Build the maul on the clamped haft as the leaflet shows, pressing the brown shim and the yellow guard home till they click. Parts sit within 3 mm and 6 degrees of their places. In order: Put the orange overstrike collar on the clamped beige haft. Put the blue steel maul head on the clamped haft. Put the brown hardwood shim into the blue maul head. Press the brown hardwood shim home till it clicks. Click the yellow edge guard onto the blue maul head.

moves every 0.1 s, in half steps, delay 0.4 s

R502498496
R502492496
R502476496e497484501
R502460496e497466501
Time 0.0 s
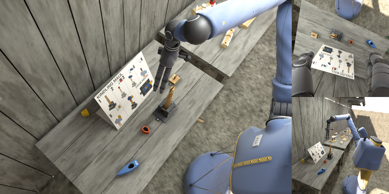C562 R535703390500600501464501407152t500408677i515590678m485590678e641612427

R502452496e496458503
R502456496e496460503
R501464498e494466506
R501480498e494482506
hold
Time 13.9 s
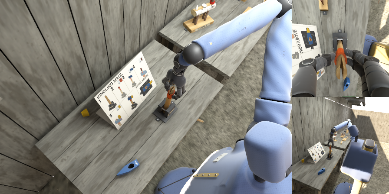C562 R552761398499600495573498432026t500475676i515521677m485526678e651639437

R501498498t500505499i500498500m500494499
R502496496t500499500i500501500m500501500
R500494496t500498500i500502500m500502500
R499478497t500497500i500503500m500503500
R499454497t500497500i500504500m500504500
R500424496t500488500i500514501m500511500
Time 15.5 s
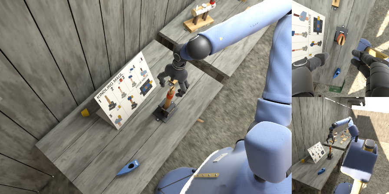C562 R545735387499600496591499458067t500454676i515544678m485544678e649624426

R452556417500430504500
R454562421501430503500
R455564423501428503500e395516479
R455564423500426504500e398516474
R455564423501426503500e396518469
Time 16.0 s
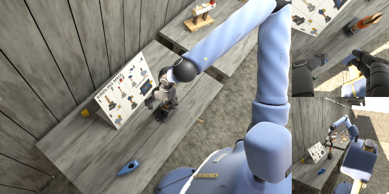C562 R531742363500600498598500521067t500454676i515544678m485544678e622618418

R455562423501426503500e395522463
R454560421501424503500e396524457
R454558421501426503500e399524452
R456560422499428502500e402528446
R455562423499432502500e405530444
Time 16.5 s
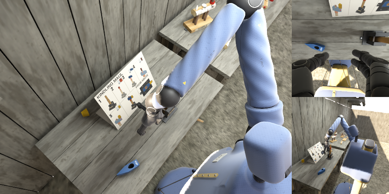C562 R519760343500600499563501578067t500454676i515544678m485544678e592621409

R456566426501434503500
R457570429501436503500
R460572431499440502500
R466578441499450502500
R473580453501464503500e428550452
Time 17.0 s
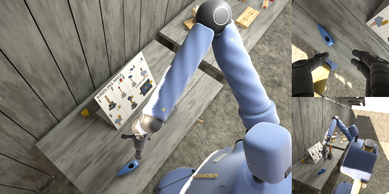C562 R507776322501600499500501600067t500454676i515544678m485544678e564626393

R482566470501478503500e448540465
R492546485499490502500
R498522495
hold
hold
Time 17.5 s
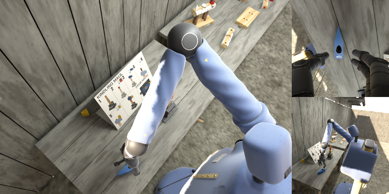C562 R497797306501600500451500587067t500454676i515544678m485544678e541638377

hold
R503516499t500504500i500496500m500496500
R505534498t500505500i500495500m500495500
R504544497t500505500m500495500
R501546498t500505500i500495500m500495500
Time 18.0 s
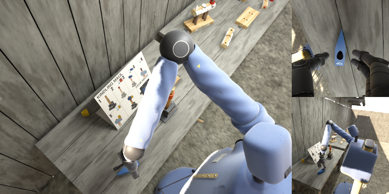C562 R496803304500600500448500585067t500454676i515544678m485544678e537643375

R501542498502500501500t500505500i500495500m500495500
R500532500t500505500i500495500m500495500e482540508
R501516498t500505500i500495500m500495500e490532515
R501504498500500500500t500505500i500495500m500495500
Rt500505500i500495500m500495500
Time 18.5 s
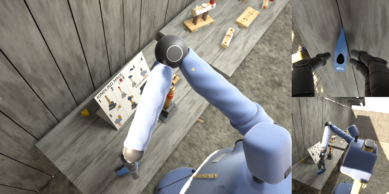C562 R497812304500600500448500585057t500460677i515539678m485539678e532649375

Rt500505500i500496500m500495500
Rt500505500i500496500m500495500
Rt500505500i500496500m500495500
Rt500499500i500496500m500501500
Rt500508497i500495498m500494498
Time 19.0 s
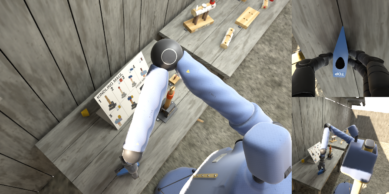C562 R497817304500600500448500585041t500468677i515532678m485531678e530655376

R501500498t500524491i500483495m500481494
Rt500538482i500472489m500470488
Rt500540479i500469488m500468487
Rt500540479i500469487m500467487
R500494500
R502474501500502500500
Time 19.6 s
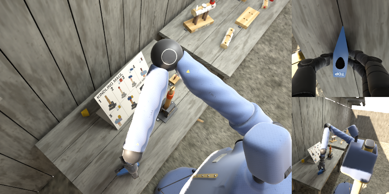C562 R497817304500600500448500585033t500472676i515528677m485527678e530655376

R504450505500506500500
R512420516500518500500
R520392531500534500500
R530388546500548500500e580436557
R536398556500556500500e585444565
R539408562500560500500e590452565
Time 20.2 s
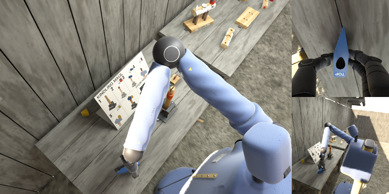C562 R497811305500600501451500587031t500474676i515527677m485527678e532652377

R540410565498562499500e597456564
R542414566500566500500e600460563
R542416569500568500500e602466560
R542418569500570500500e606466556
R541416570500572500500e608468548
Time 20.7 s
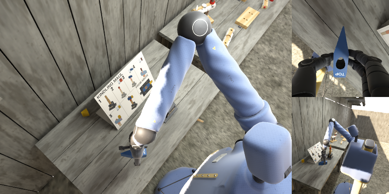C562 R506786319500600501497499600031t500474676i515527677m485527678e553636392

R542414566500572500500e610472544
R540412565500570500500e612472536
R537410561501568498500e608470527
R536406559501564498500e608472520
R535406558501560498500e605476516
